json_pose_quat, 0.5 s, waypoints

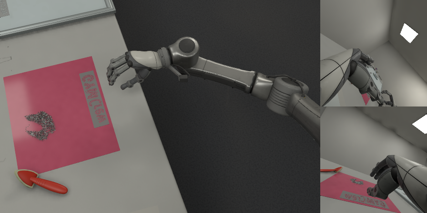R 751 -309 847, 46 60 -65, 60 32 73, 34, tips 15 26 134, 25 76 135, 6 76 135, -11 77 131. L 524 173 962, 27 -95 16, -95 -29 -10, 104, tips 9 10 133, 25 -112 135, 7 -113 135, -11 -113 131. Camera 363 243 1871, 20 -45 -87, -89 -45 3
{"right": {"position": [0.751, -0.309, 0.847], "rotation": [0.076, 0.412, 0.810, 0.411], "gripper": 0.034, "thumb": [0.015, 0.026, 0.134], "index": [0.025, 0.076, 0.135], "middle": [0.006, 0.076, 0.135], "ring": [-0.011, 0.077, 0.131]}, "left": {"position": [0.524, 0.173, 0.962], "rotation": [0.425, 0.497, -0.417, 0.631], "gripper": 0.104, "thumb": [0.009, 0.010, 0.133], "index": [0.025, -0.112, 0.135], "middle": [0.007, -0.113, 0.135], "ring": [-0.011, -0.113, 0.131]}}

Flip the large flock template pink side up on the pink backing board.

{"right": {"position": [0.835, -0.270, 0.813], "rotation": [0.096, 0.362, 0.871, 0.318], "middle": [0.006, 0.075, 0.135]}, "left": {"rotation": [0.425, 0.496, -0.417, 0.632]}}
